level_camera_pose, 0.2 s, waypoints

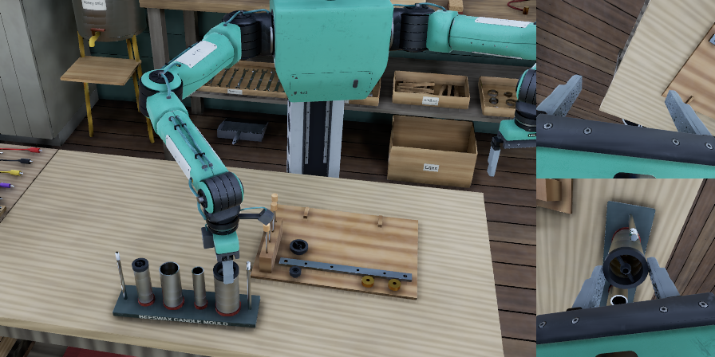R -99 1002 1046, 0 100 1, 22 1 -98, 56. L 567 875 1234, 0 100 0, -100 0 -8, 110. Camera 1923, 0 59 81, 100 1 0
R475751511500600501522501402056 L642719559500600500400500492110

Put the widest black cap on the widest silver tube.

R475752511500600500521501402046
